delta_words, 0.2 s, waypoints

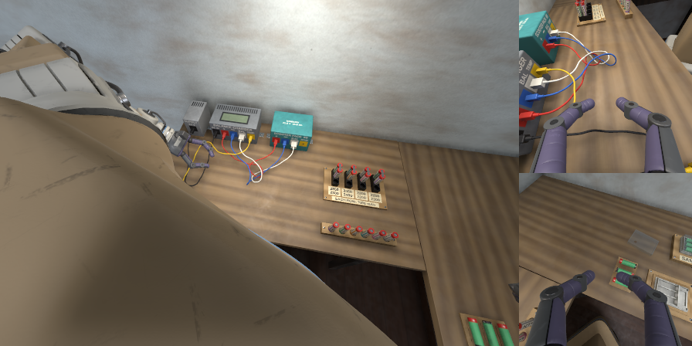R 559 494 -47, 63 77 10, 16 0 -99, 31, tips 0 -24 146, 0 24 146. L -192 608 413, 74 66 -16, -27 7 -96, 31, tips 0 24 146, 0 -24 146. Base. Head 45 60. Camera 1512, 0 86 50, 100 0 0

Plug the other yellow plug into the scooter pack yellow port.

R right 0 tipaway 0 open 1t500501499i500500500 L left 65 down 3 near 48 tipnear 2 cw 45 tipleft 2 open 1i500500500 B500501500
